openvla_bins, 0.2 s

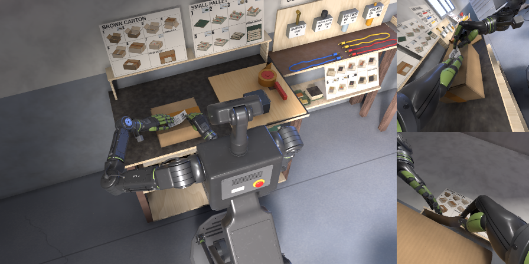R -57 -74 1799, -63 -39 68, -21 -75 -62, 0, tips 14 46 122, 16 54 125, 6 45 63, -10 43 56, -22 42 51. L -204 10 1805, 24 50 83, -78 61 -14, 29, tips 56 -104 74, 27 -143 97, 4 -153 102, -18 -145 97, -40 -124 85. Base. Camera 1481, -6 -63 -77

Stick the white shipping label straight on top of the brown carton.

129 130 129 126 130 127 0 128 128 128 128 128 128 128 128 128 128 128 128 128 128 128 132 133 136 128 128 128 78 128 128 128 128 128 128 128 128 128 128 128 128 128 128 128 128 128 128
